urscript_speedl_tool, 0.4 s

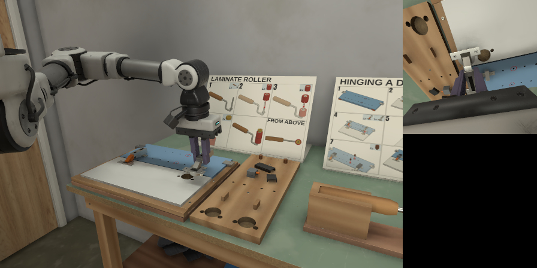R -10 273 653, 6 99 9, -86 1 51, 19. Base. Camera 344, -1 30 95, 100 4 0

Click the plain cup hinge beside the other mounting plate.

speedl(in_tool([-0.045, 0.092, 0.059, 0.00, 0.22, -0.01]), a=5)
rq_move(255)
set_base([0.000, 0.000, 0.000])
